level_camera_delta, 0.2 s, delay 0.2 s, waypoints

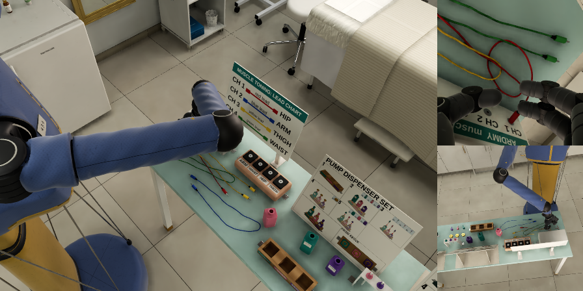R -124 1431 1130, -22 96 16, -95 -25 21, 21, tips 0 -22 158, 15 21 160, -15 21 160. Base. Camera 2337, 0 80 60, 100 0 0

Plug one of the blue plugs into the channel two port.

R524505417500447490499t500500500i500501500m500500500 B500500500
